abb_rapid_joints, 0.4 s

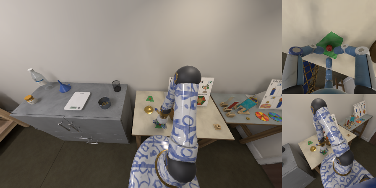R joints 5 43 3 133 -26 5 113, 373 -9 23, -1 0 -100, 0 -100 0, 28, tips 0 -23 132, 19 11 132, -19 11 132. Torso joints 590. Base. Camera 18 153 832, 66 2 -75, 3 -100 0
MoveAbsJ [4.5,42.5,3.2,133.1,-25.5,5.4,113.4], vmax, fine, tool0;
g_MoveTo 28.2;
Set_thumb [0.0,-22.5,132.5];
Set_index [19.0,10.8,132.4];
Set_middle [-19.1,10.9,132.4];
Set_torso [590.2];
Set_base [0.0,0.0,0.0];

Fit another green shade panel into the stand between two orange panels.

MoveAbsJ [4.3,43.3,3.0,132.5,-25.4,5.3,113.4], vmax, fine, tool0;
g_MoveTo 29.5;
Set_thumb [0.0,-22.5,133.0];
Set_index [20.0,11.2,132.8];
Set_middle [-20.1,11.3,132.8];
Set_base [0.0,-0.1,0.0];
